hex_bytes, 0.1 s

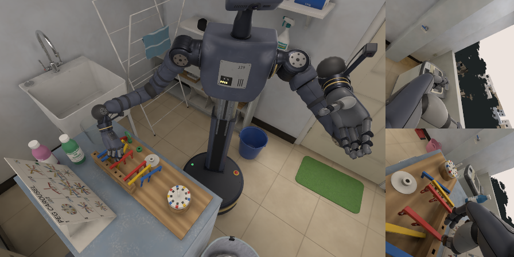R -357 861 557, -24 93 -29, 78 1 -62, 20, tips 15 29 124, 24 64 126, 6 65 125, -10 40 66, -21 39 60. L 340 346 298, -68 -4 -73, -68 -34 65, 96, tips 15 12 123, 21 -106 124, 4 -106 125, -13 -107 122, -28 -104 102. Base. Camera 1003, 2 76 65, 100 -2 0

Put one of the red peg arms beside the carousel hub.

8238028467EA7F8805CA9800800800800800800800800800800800800800800800800800800800800800000800800800800800800800800800800800800800800800800800800
